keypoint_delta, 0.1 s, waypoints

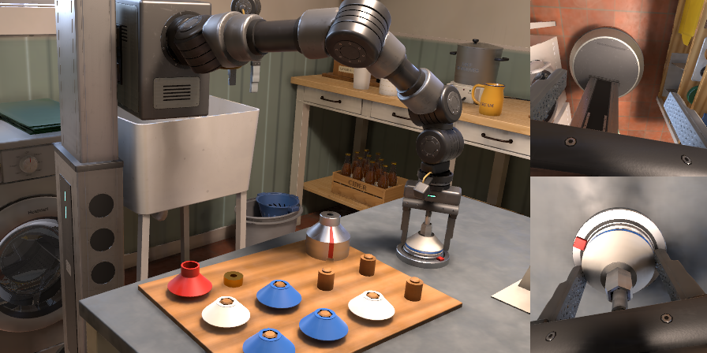R 366 496 1173, 0 100 0, -95 0 31, 76. L -47 273 1687, 0 100 0, 53 0 -85, 110. Base. Camera 536, 2 30 95, 100 -6 0

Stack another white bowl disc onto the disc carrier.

R500500500512499496489499503 L500500500 B500500500
